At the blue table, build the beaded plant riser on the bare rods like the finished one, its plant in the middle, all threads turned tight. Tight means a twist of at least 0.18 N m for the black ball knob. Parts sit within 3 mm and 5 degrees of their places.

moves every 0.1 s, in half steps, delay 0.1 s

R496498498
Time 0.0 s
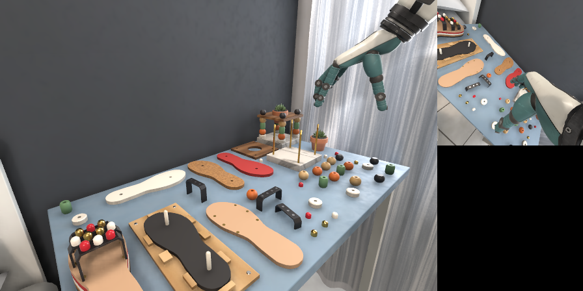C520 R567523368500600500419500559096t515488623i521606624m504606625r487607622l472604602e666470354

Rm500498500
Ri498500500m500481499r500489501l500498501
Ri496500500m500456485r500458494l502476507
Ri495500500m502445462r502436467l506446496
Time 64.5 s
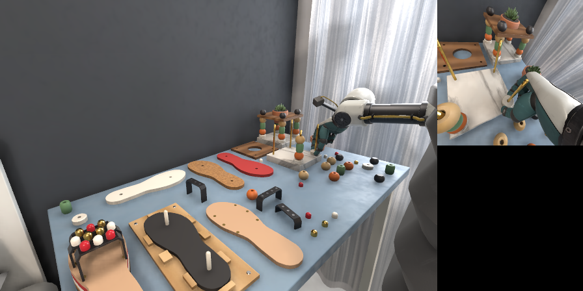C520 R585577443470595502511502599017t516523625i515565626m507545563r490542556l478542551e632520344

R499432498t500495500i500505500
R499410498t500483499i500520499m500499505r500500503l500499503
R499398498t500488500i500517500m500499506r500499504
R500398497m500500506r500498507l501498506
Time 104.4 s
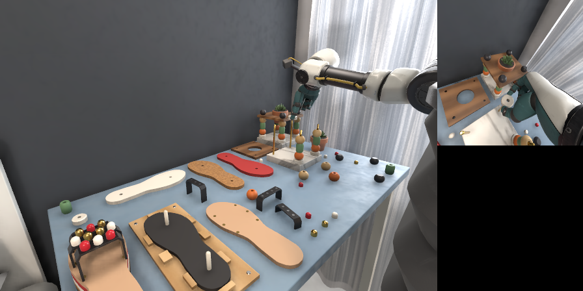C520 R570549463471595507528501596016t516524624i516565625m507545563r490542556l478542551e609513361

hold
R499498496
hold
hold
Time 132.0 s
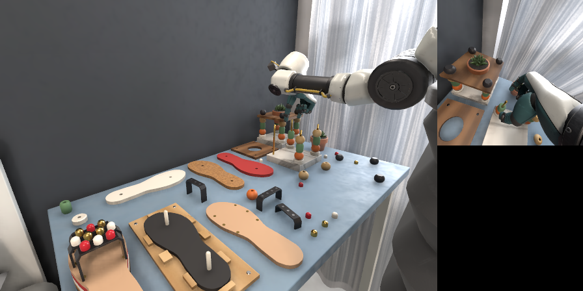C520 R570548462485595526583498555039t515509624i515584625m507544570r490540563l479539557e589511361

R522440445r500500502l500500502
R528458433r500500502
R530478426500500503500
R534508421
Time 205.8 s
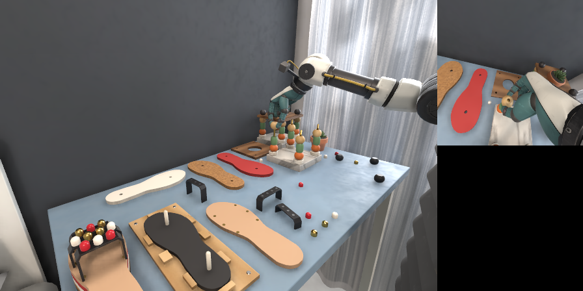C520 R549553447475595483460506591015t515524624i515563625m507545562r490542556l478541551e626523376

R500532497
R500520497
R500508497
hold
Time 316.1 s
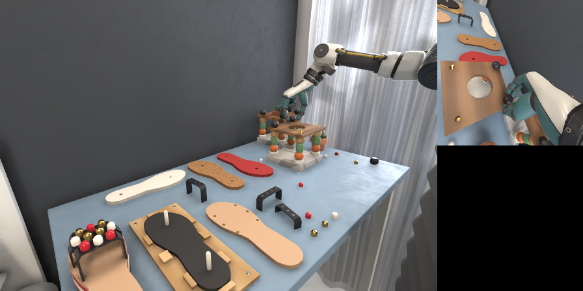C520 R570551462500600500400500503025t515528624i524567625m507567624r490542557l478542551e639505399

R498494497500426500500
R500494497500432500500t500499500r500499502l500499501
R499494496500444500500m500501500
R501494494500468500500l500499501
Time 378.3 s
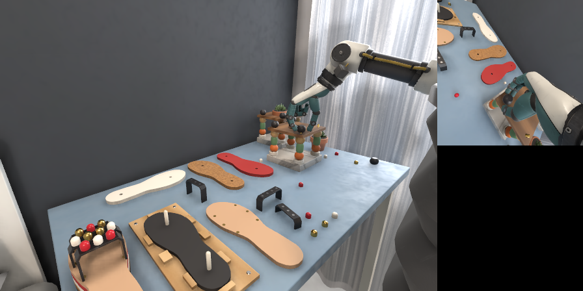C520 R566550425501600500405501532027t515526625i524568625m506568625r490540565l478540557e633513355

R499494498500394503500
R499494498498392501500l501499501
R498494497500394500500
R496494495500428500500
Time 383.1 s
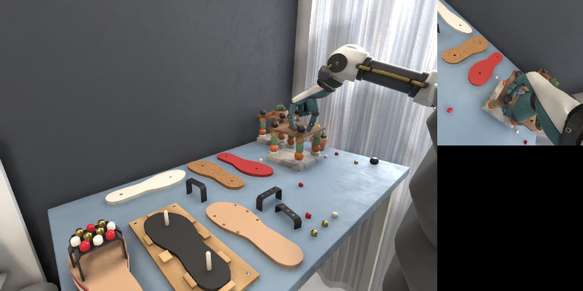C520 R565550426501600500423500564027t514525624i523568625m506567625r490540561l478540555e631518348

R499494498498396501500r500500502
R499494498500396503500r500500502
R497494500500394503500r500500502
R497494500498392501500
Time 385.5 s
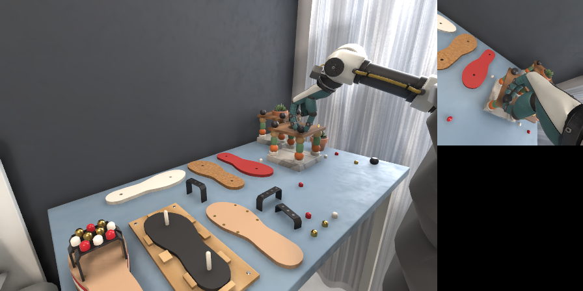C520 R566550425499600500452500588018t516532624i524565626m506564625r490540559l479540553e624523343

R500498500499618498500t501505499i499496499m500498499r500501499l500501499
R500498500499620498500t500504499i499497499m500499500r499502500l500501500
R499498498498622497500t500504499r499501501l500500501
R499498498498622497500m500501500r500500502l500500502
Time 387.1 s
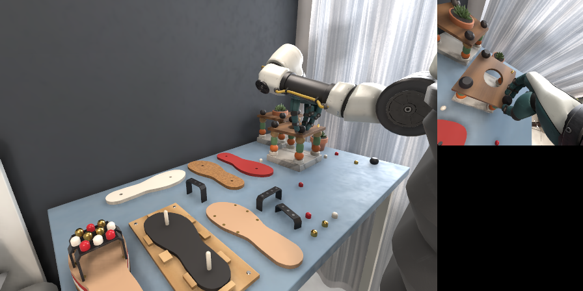C520 R565550426500600500586500551022t515528625i524565625m506564624r490543558l478541553e585521344

R500496497500378500500m500500499
R499496498501380502500m500499500
R499494498501380502500t500499500m500500501r500499502l501500502
R498494497501384502500m500500501
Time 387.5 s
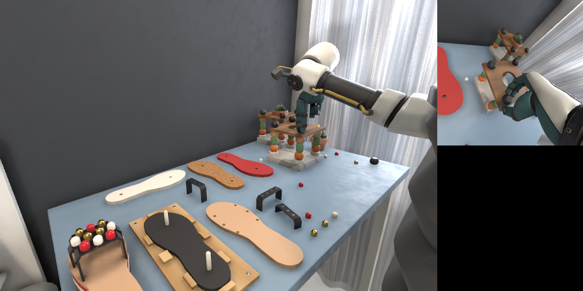C520 R566550426500600499522501597026t515526625i524567625m506566624r490543558l478541553e604527337

R498496497501388502500m500501500
R498496497500388503500m500501500r500500502l500500502
R498496497500390503500r499500503
R497494500500394503500r500500502
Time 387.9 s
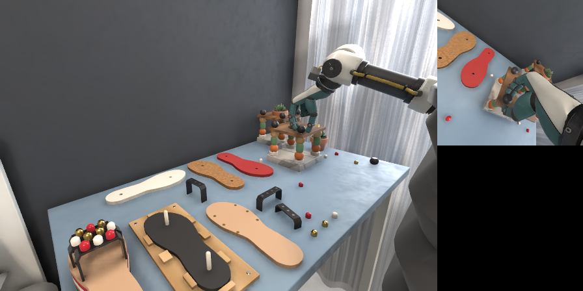C520 R566551426501600500437501577027t515525625i524568625m506567625r490542560l479541555e628521345

R497494500500396503500r500500502l500500502
R497494500498398501500
R499494498498398501500r500499501
R499494498498396501500r500499501l500499501
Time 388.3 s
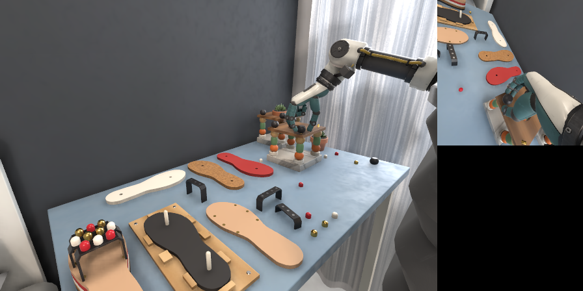C520 R566551426501600501401501514027t515525625i524568625m506568625r490542563l478541557e631511358

R498494497500392503500
R496494498500396503500l501499500
R496494495500428500500l501499500
Rr500500501l501500501
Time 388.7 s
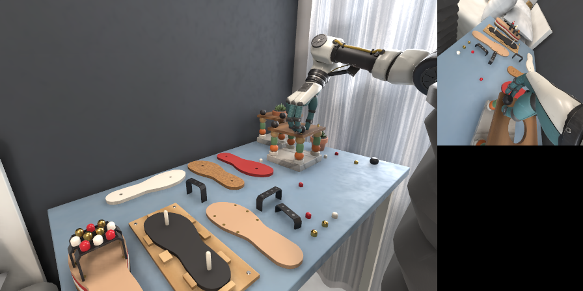C520 R566550426499600500417500444027t515525625i524568625m506568625r490541564l478540558e613505369

Rl500500501
R503496498500500500500r500500502l500500501
hold
R499496498
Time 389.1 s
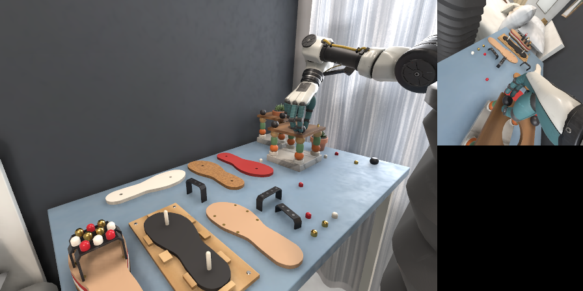C520 R565550426500600500426500433027t515525625i524568625m506568625r490541565l479539559e608504370

R498496497500502500500t500504499i500499500m500499500
R498496497502504499500t501517495i499493498m500493497r500500498l500500499
R500498497502526499500t500504500i500499500m500499500r499500500l500500501
R500498497500564500500t501517495i499493498m500493497r500500498l500500499
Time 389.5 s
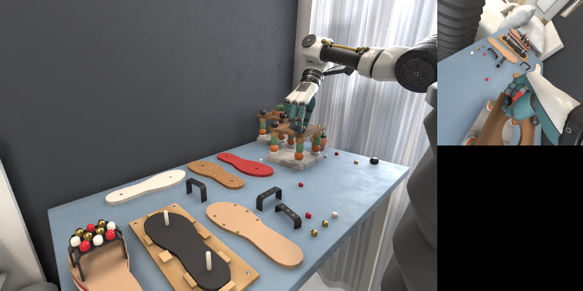C520 R565550426500600500425500434022t515529624i524566625m506566625r490541566l479539559e608504370

R502496496500594500500t503531487i498486496m499486495r500500497l501500497
R501496494500606500500t506538481i497481493m499482492l501500497
R499496496501604502500t506535483r500500497l501501497
R498498497501602502500t506533484r500500497l501501498
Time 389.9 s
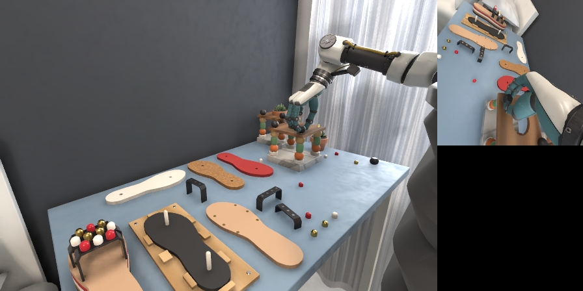C520 R566550426501600500401501485016t514533623i523564625m506564624r490540563l479539557e625509363

R498498497501602502500t506530487i498483494m499484494l500500498
R496498498500604500500t505525490i498486496m499487495r500500497l500500498
R497498500500606500500t505521492i499488497m500489496l500500498
R497498500500608500500t504516495i499492498m501493497r500501497l500501498
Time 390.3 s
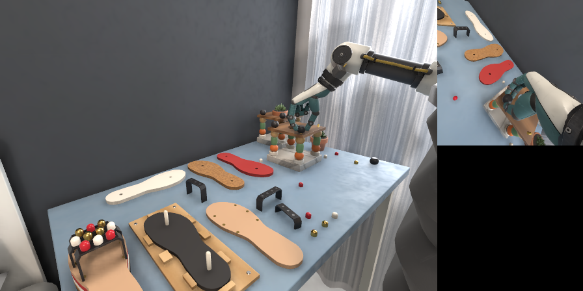C520 R566550425500600500416500554016t514533623i524564625m505563624r490540560l479540554e633516351

R499500498502610499500t503512496i499494498m501495498l500501498
R497500500500610497500t502509498i498495499m500497499
R497500500500614497500t501507499i499496499m500498500r499501499l500501499
R499500498499618498500t501509497i499494498m500497499
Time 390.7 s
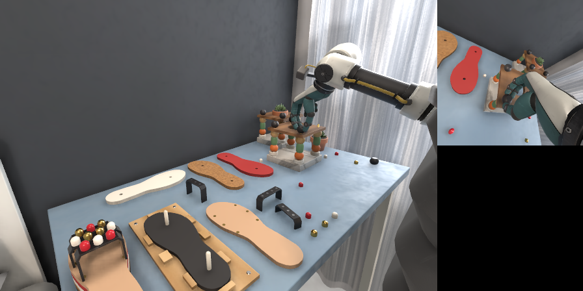C520 R565550426499600500477500597018t516531624i524564625m506563624r490541557l478541552e616526339

R499500498499622498500t502512496r500501499
R500500500498622497500t502511497r500502499
R499498498498622497500t502514496m500496498
R499498498500612497500t503520494i498492498m500494498
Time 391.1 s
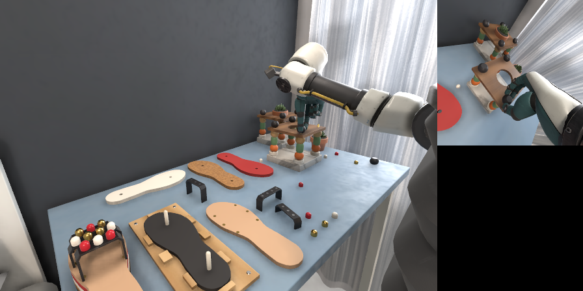C520 R565550426499600500557501582018t515530624i524563625m506563624r490542556l478542551e592525339

R500498497500568497500t503521493i498491497m500493497
R502498499499528498500t504522493i498490497m499492497
R503498498t504521493
Rt504520493i498491497
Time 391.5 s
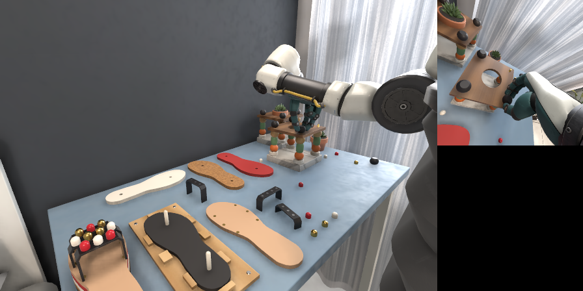C520 R565550426500600501591500542017t514531624i524563625m506563624r490543556l478542551e582518346

Rt504518494i499492498m500494498
R502498499499498498500t502509498i499496499m500497499
R502498499499494498500t499500500i501500500m500501500
R502498499500464500500t499498500i500502500m500503500
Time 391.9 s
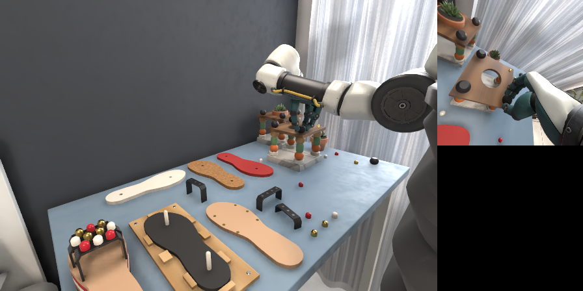C520 R565550426500600501591500542017t515530624i524563625m505562624r490543556l478542551e582518346

R500500497500420500500t500498500i500503500m500503500
R502500496500390500500
R502498496500380500500i500501500
R502496496500378500500
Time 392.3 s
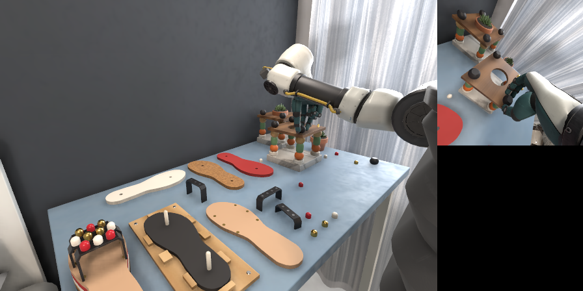C520 R565551426500600500563500578024t515527624i524566625m505565624r490543556l478542551e590524340

R500496497500376500500
R499496498503380500500t499501499
R498496497501384502500
R498496497500388500500
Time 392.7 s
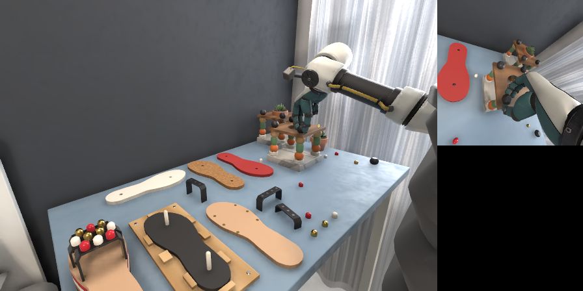C520 R566551426500600500482500598024t515527624i524566625m505566624r490543556l478542551e613526339

R498494497500390500500
R498496497500390503500
R498496497500392503500
R499494498500398503500i500498500
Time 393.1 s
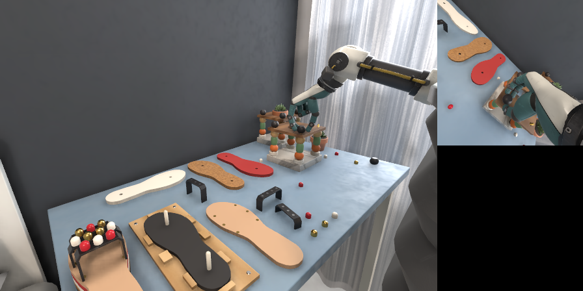C520 R566551426501600501418501558024t514528623i524567625m505566624r490543556l478542551e632517350

R498494497498396501500i499498499
R498494497498396501500
R498494497498394501500i499498499
R499494498500390500500
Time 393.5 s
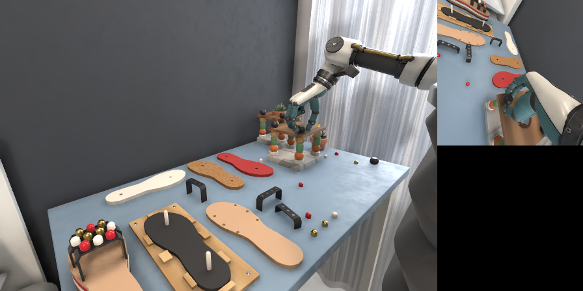C520 R566551426501600501401501490023t514528623i523566625m505566624r490543556l478542551e627510362

R498494497500406500500i500498500
R498494497498446501500
Ri501500500
R502496496
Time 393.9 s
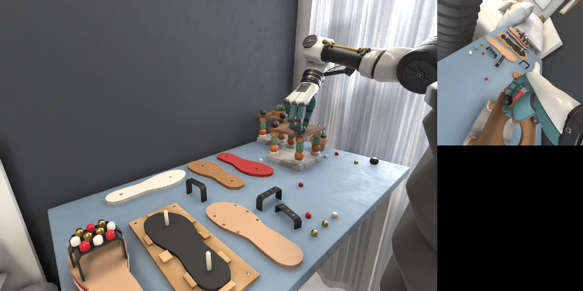C520 R565551426500600500423500436023t514527624i523565624m505566624r490543556l478542551e608504370

Rt501500501
Rt501501501i500499501m501498501r500497508l501498506
R498496497502502499500t501503501i500498501r500497510l501497508
R499496498502508499500t502513497i499496499m500495499r500498508
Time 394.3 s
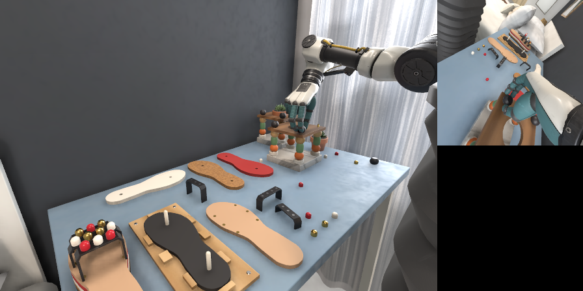C520 R566550426500600500426500433023t514527624i524565624m505566624r490543556l478542551e607503370

R500498497500540500500t503529489i498488495m500488494r500500501l500500501
R502498499500578500500t504535484i498485494m499484492r500500497l501500497
R502496496501600502500t503527489i498488496m499488494
R499496496501606502500t502526490i498487496m499486495r500500497l501501497
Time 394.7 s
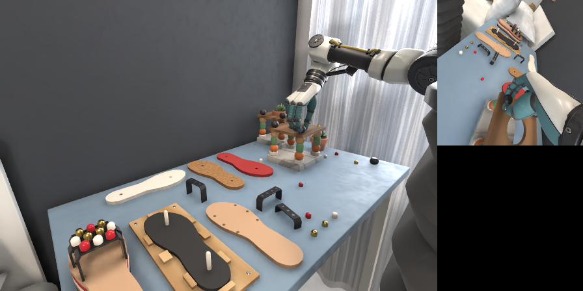C520 R565551426501600500410501456017t515531624i524563624m506564624r490541563l479539557e616507367

R499498496500606500500t503523492i497488497m500488496r500500497l500501498
R498498497500604500500t503520493i498489497m501489496l500500498
R499498498500602500500t503517495i498492498m501492497r500501497l500500498
R499498498501604502500t503512496i499494498m501494497l500501498
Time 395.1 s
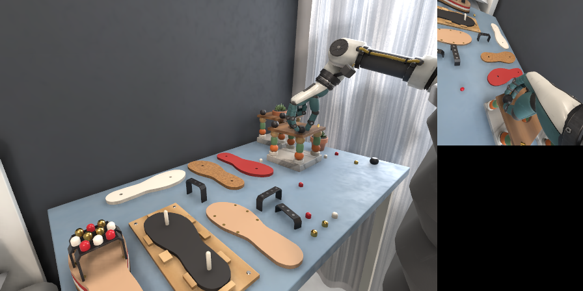C520 R565550426500600500404501528017t514532624i524563625m505564625r490540560l479540554e633512356

R499498498502608499500t503508498i499497499m500496499r500501498l500501498
R499498498502610499500t502506498i499498499m500497499r500501498
R499498498500610497500t502508498i498496499m500495499l500501499
R499500498499612498500t502512497i498493499m500493498r499501499
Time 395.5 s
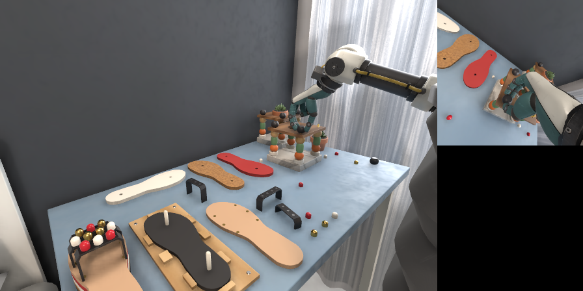C520 R565550426499600500449500586019t515530624i524564625m506564625r490542557l479540552e625523343

R499500498499616498500t502516495i498491498m500491497r499501499
R499500498499620498500t502517495
R499500498499620498500t502515495i499493497m499494497
R499500498498620497500t502513496i499495498m499495498
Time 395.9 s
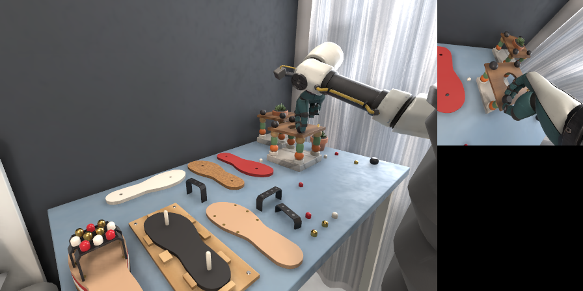C520 R565550426499600500528500596018t515530624i524563625m507563625r490543556l478541551e601527337

R499500498498622497500t502512497m500496499
R500498497500596497500t502514497m500496499
R500498497500548497500t503516496i499494499m500494498
R500498497500514500500
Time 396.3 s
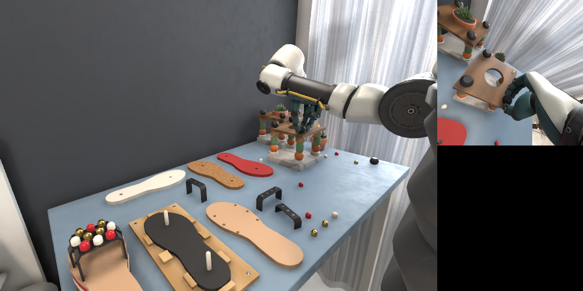C520 R565550426500600501588500548018t514530624i524563625m506563625r490543556l478541551e583519345

Rt503514496m500495498
Rt503511497i499496499m500496498
Rt502507498i499498499m500497499
R502498499500496500500t500503500i500499500m500499500
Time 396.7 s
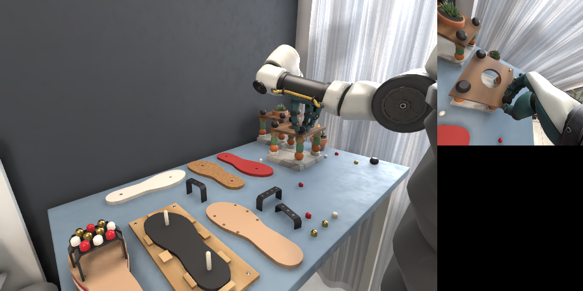C520 R565550426500600501591500542018t515530624i524563625m506563625r490543556l478541551e582518346

R502498499500486500500t500499500i500501500m500501500
R500500497500448500500t500498500i500503500m500503500
R500500497500408500500t500497500i500504500m500504500
R502498496500386500500
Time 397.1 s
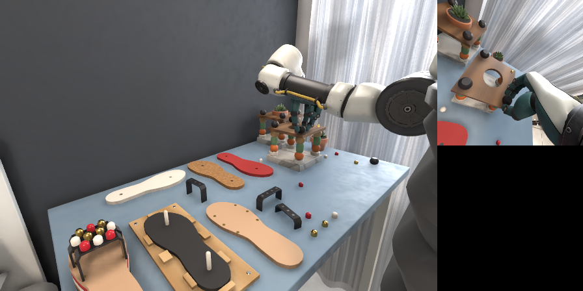C520 R565551426500600500583500555022t515527625i524565625m506564625r490543556l478541551e584520344

R500494497500380500500
R500494497500378500500m500501500r500498502l500499502
R499496498501378502500r500498506l500499503
R499496498501382502500r500500505l501497504
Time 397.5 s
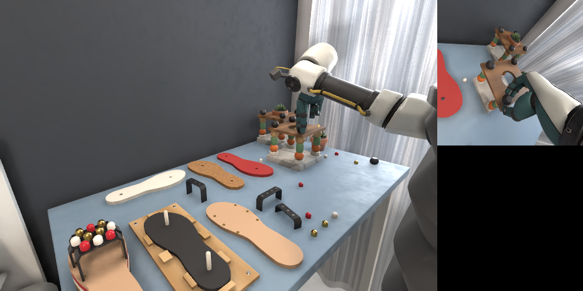C520 R566551426500600499527500596027t515526625i524567625m506567625r490543556l478541551e603527337

R498494497501386502500r500500503l501499505
R496494498501390502500r500500502
R496496498500390503500r500500502l500501503
R498496497500392503500r500500502l500500502
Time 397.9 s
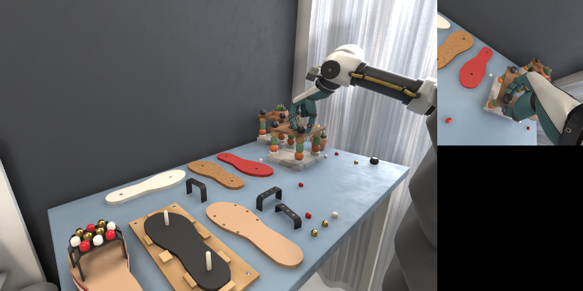C520 R566551426501600500448500585027t514525625i524568625m506567625r490541561l479539556e626522344

R499494498500394503500r500500502
R497492500500396503500r500500502
R497492500498396501500l501500501
R496494498498394501500r500499501
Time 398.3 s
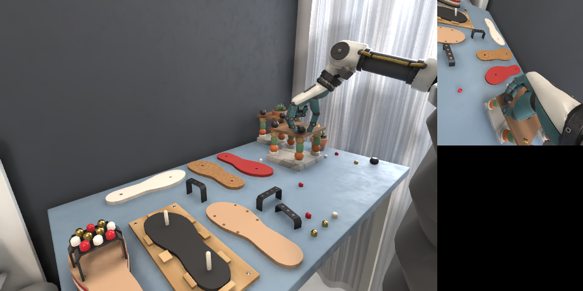C520 R566551426501600501402501519028t514525625i524568625m506568625r490541564l478539559e632512357

R496494498498394501500r500499501
R498494497501394502500
R496494495501420502500
R498494494500460500500
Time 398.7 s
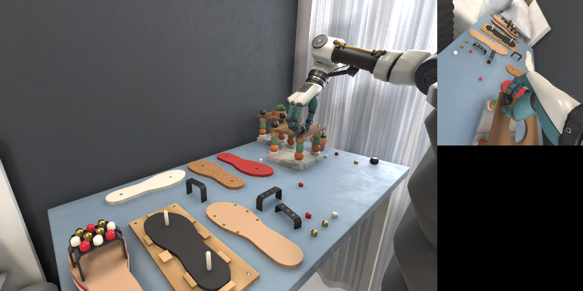C520 R566551426500600501415500447028t514525625i524568625m506568625r490540566l479539560e613506368

R502496496499490498500
hold
R500496497
Rt501503499i500497500m500498500
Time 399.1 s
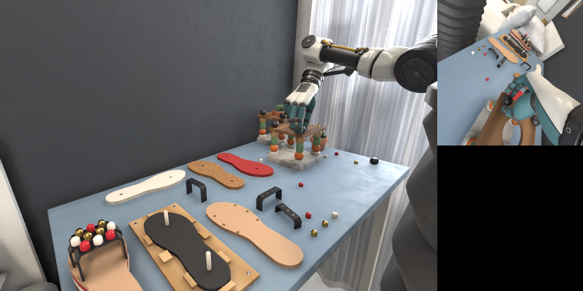C520 R565551426500600500426500433028t514525625i524568625m506568625r490540566l479539560e607504370

R499496498500504500500t502515496i499494498m500495498r500500499l500500499
R499496498500518500500t500505500i500496500m500496500r500500501l500499500
R500498497502556499500t501515496i499494498m500494498r500500499l500500499
R500498497502590499500t503530488i498486495m500488495r500500497l500500497
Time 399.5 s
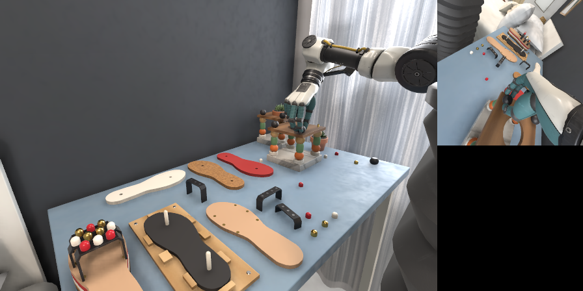C520 R565551426500600500423500437021t515529624i524565625m506565624r490540565l479539559e609504370

R502498496500606500500t505538481i497482493m500484492l501500497
R499498496500606503500t505532485i498484494m500486493r500500497l501501497
R499498496501604502500t506530487m499485494r500500497l501501497
R498498497501602502500t506527489i497485495m499486494
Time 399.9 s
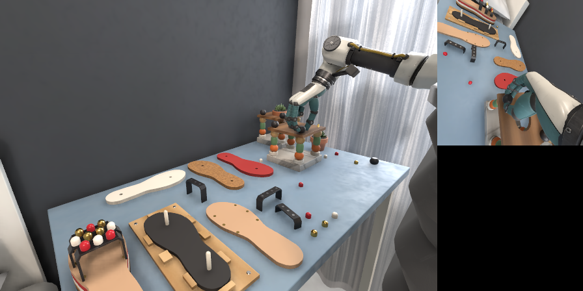C520 R566551426501600500400501490017t513532623i524564625m507564624r490540563l479539557e628510360

R498498497500602500500t506523492i497488497m499489496r500500497l500500498
R496498498500606500500t506519494i497490498m500491497r500501497l500500498
R497498500502608499500t505515496i498492498m500493498
R499498498502610499500t505512496i498494498m500495498r500501498l500501498
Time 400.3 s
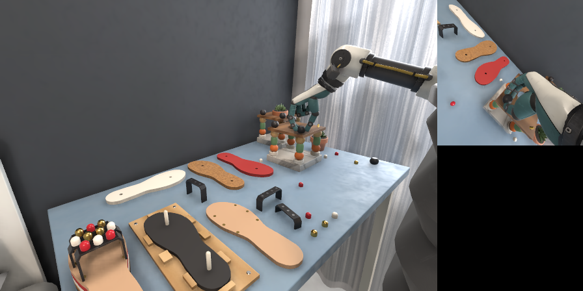C520 R566551426500600499419500558017t513532624i524564625m506564624r490540560l479540554e631518348

R499500498500610497500t504507498i499496499m500498499r500501498
R499500498500616497500t503505499i499497499m500499500
R499500498500618497500t502508498i499495498m500498499r500502499l500501499
R499500498499622498500t503514496i498493497m500495498l500501500
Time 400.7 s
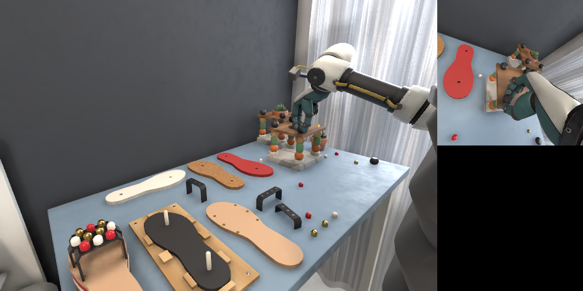C520 R565551426499600500483500599019t516530624i524564625m506564624r490541557l478541552e611527338

R499500498499622498500t503517495i498492498m500494498
R500498500498622497500t503520493i498490497m500493497
R500498500498618497500t504523492i498489497m500492497
R500498497499578496500
